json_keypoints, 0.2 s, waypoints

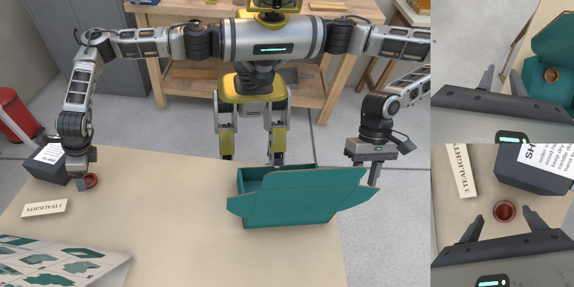R 342 -590 49, 5 -25 -97, -99 -17 0, 84. L 460 201 111, 47 -1 -88, -1 -100 1, 34. Base. Camera 785 -211 681, -65 4 -76, 6 100 -1
{"right": {"points": [336.6, -559.5, 165.4, 393.3, -580.9, 49.6, 291.0, -598.7, 49.3]}, "left": {"points": [403.5, 202.3, 217.1, 459.5, 174.2, 111.3, 460.0, 228.1, 111.0]}, "base": [0.0, 0.0, 0.000]}

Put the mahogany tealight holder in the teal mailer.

{"right": {"points": [336.6, -558.4, 159.5, 393.3, -579.8, 43.6, 290.9, -597.5, 43.4]}, "left": {"points": [403.4, 202.5, 217.4, 459.5, 174.4, 111.6, 460.0, 228.3, 111.3]}}
